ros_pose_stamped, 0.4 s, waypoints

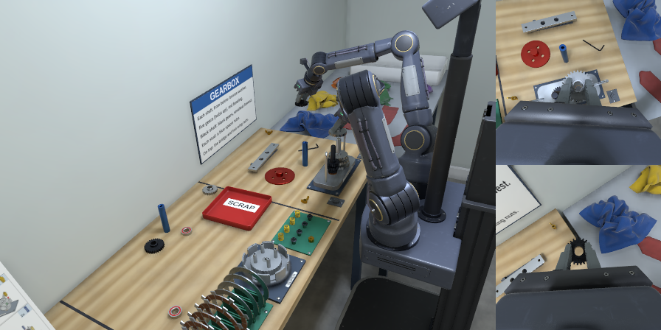R 584 -341 188, 49 -27 -83, -49 -87 0, 25. L 341 -124 191, 53 -19 -83, -33 -94 0, 24. Base. Camera -96 1165 860, 47 -71 -52, -86 -51 -9
right_pose: {position: {x: 0.5841, y: -0.3407, z: 0.1882}, orientation: {x: 0.926, y: -0.242, z: 0.282, w: 0.074}}
right_gripper: {position: 0.0249}
left_pose: {position: {x: 0.3407, y: -0.1239, z: 0.1914}, orientation: {x: 0.942, y: -0.162, z: 0.291, w: 0.049}}
left_gripper: {position: 0.0244}
base: {forward: 0.0000, left: 0.0000, turn_left: 0.000}

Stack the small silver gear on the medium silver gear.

right_pose: {position: {x: 0.5845, y: -0.3406, z: 0.1884}, orientation: {x: 0.925, y: -0.241, z: 0.282, w: 0.074}}
right_gripper: {position: 0.0013}
left_pose: {position: {x: 0.3356, y: -0.1256, z: 0.1785}, orientation: {x: 0.942, y: -0.161, z: 0.290, w: 0.049}}
left_gripper: {position: 0.0015}
